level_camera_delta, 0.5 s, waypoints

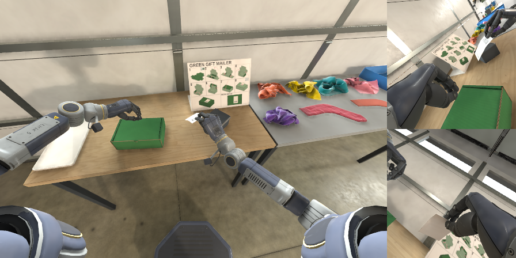R 26 448 453, -46 33 82, -28 -93 21, 0, tips 15 39 124, 24 51 126, 6 52 125, -10 42 59, -22 41 53. L -263 447 463, 36 88 30, -64 47 -61, 0, tips 16 -41 123, 23 -50 125, 7 -50 125, -10 -41 60, -22 -40 55. Base. Head 0 49. Camera 1402, 0 75 66, 100 0 0

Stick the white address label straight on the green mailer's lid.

R407504488502516500500t502507498i499497499m499496498r500500499l500500500 L483499543503504502500t501497499i499502499m500501499r500500500l500500500 B500500500 E500500
